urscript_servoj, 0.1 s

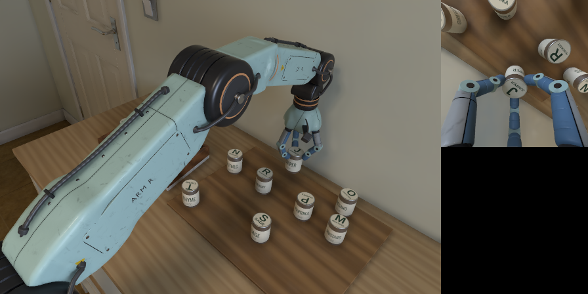R joints 4 55 50 0 70 -96, 673 -42 109, 1 0 -100, -4 100 0, 38, tips 0 -26 146, 23 14 146, -24 14 146. Torso joints 317. Base. Camera -14 -304 678, 63 47 -62, 61 -79 1
servoj([0.0621, 0.9674, 0.8722, 0.0029, 1.2188, -1.6749])
rq_move(187)
set_thumb([0.000, -0.026, 0.146])
set_index([0.023, 0.014, 0.146])
set_middle([-0.024, 0.014, 0.146])
set_torso([0.317])
set_base([0.000, 0.000, 0.0000])

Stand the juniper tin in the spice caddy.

servoj([0.0430, 0.9098, 0.8813, 0.0008, 1.2681, -1.6552])
rq_move(214)
set_thumb([0.000, -0.009, 0.139])
set_index([0.003, 0.002, 0.136])
set_middle([-0.003, 0.001, 0.136])
